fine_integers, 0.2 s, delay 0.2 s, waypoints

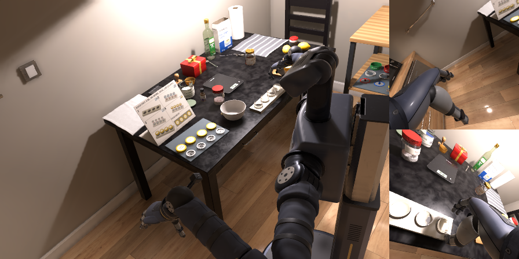R 331 -805 835, 0 0 -100, 88 -48 0, 60, tips 15 9 124, 23 84 125, 6 84 125, -10 40 66, -21 39 59. L 431 399 1029, 0 0 -100, -99 17 0, 96, tips 15 12 123, 21 -106 124, 4 -106 125, -13 -107 122, -28 -104 102. Base. Camera -2 895 1875, 38 -69 -61, -92 -37 -15
33143,-80489,83460,27034,15979,59,5981,1477,948,12412,2349,8433,12533,609,8423,12526,-986,4026,6584,-2150,3914,5949,43061,39932,102859,-20231,24032,-15,9600,1512,1200,12309,2107,-10568,12423,400,-10622,12529,-1251,-10688,12155,-2813,-10440,10220,0,0,0

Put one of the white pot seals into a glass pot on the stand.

34859,-76999,83802,27081,16010,56,4967,1527,1548,12412,2349,8133,12533,609,8173,12526,-988,4024,6488,-2133,3911,5934,43011,39992,102851,-20231,24032,-16,9600,1512,1200,12309,2107,-10568,12423,400,-10622,12529,-1251,-10688,12155,-2813,-10440,10220,0,-4,-10
